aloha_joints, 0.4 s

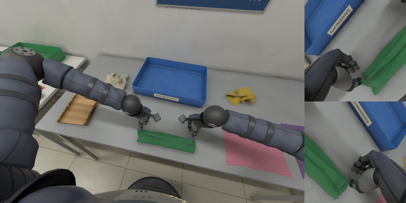R joints 57 46 -83 122 44 -80 65, 409 -137 66, -29 -8 -95, 93 19 -30, 19, tips 15 30 124, 21 64 125, 4 64 125, -13 64 122, -28 66 109. L joints 92 36 -123 122 50 -59 83, 407 110 67, -28 9 -96, -92 28 29, 19, tips 15 -30 125, 21 -64 125, 4 -64 125, -13 -64 121, -28 -66 110. Torso joints 785. Base. Head 10 52. Camera 124 13 640, 61 11 -79, 17 -98 0
[1.598, 0.635, -2.143, 2.121, 0.881, -1.023, 1.453, 0.20, 0.015, -0.030, 0.125, 0.021, -0.064, 0.125, 0.004, -0.064, 0.125, -0.013, -0.064, 0.121, -0.028, -0.066, 0.110, 0.996, 0.809, -1.445, 2.134, 0.768, -1.400, 1.137, 0.20, 0.015, 0.030, 0.124, 0.021, 0.064, 0.125, 0.004, 0.064, 0.125, -0.013, 0.064, 0.122, -0.028, 0.066, 0.109, 0.785, 0.000, 0.000, 0.000, 0.175, 0.909]

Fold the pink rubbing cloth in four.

[1.563, 0.668, -2.120, 2.215, 0.688, -1.114, 1.635, 0.21, 0.015, -0.029, 0.125, 0.021, -0.064, 0.125, 0.004, -0.064, 0.125, -0.013, -0.064, 0.121, -0.028, -0.066, 0.110, 0.952, 0.845, -1.445, 2.249, 0.596, -1.419, 1.284, 0.21, 0.015, 0.030, 0.124, 0.021, 0.064, 0.125, 0.004, 0.064, 0.125, -0.013, 0.064, 0.122, -0.028, 0.067, 0.109, 0.785, 0.000, 0.000, 0.000, 0.177, 0.909]
